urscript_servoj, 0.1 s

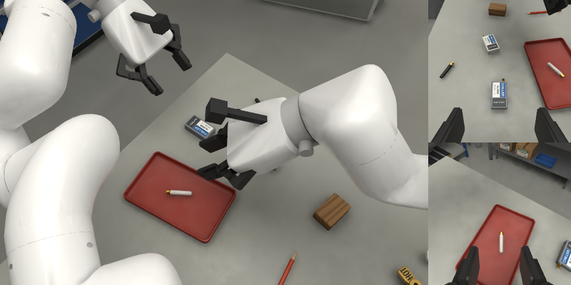R joints 53 26 -1 106 84 27 -107, 435 221 996, 3 77 -64, 100 -5 0, 45. L joints -18 76 32 22 7 118 -127, 638 309 971, -48 -59 -65, -78 63 0, 75. Camera 101 216 1559, 54 1 -84, 0 -100 -1
servoj([0.9318, 0.4582, -0.0251, 1.8573, 1.4694, 0.4690, -1.8759]) # right
rq_move(127) # right
servoj([-0.3101, 1.3338, 0.5502, 0.3912, 0.1217, 2.0641, -2.2183]) # left
rq_move(41) # left

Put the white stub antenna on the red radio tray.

halt
